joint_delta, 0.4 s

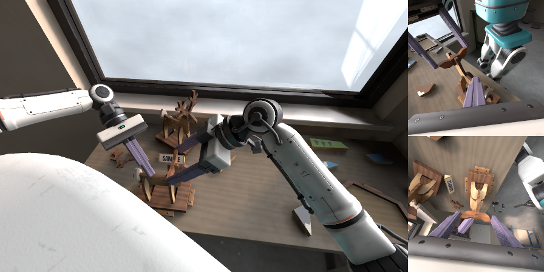R joints 55 -12 -59 79 -103 81 137, 314 259 205, -35 62 -70, -87 -48 0, 93. L joints -45 78 29 103 127 -85 76, 271 339 145, -16 -75 -65, -98 20 0, 0. Torso joints 370. Base. Head 35 46. Camera 136 46 590, 57 40 -72, 57 -82 0

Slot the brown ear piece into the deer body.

R501499499500498500502515 L511481567489500427532500 B500500500
